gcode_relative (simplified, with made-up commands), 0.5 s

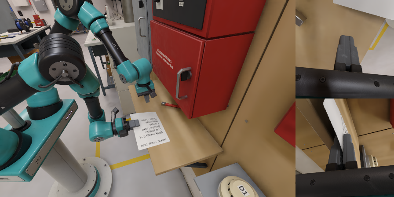R 588 -1 19, 96 28 -6, 10 -14 98, 2. L 641 131 74, 7 3 -100, -96 -28 -7, 0. Camera 687 -466 532, -5 79 -61, 100 1 -7

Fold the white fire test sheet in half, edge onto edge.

T1 G91 G1 X36.1 Y-4.4 Z10.0 A44.3 B10.5 C2.6 S0.4
T2 G91 G1 X0.3 Y-1.1 Z0.0 A0.0 B0.0 C0.0 S0.3
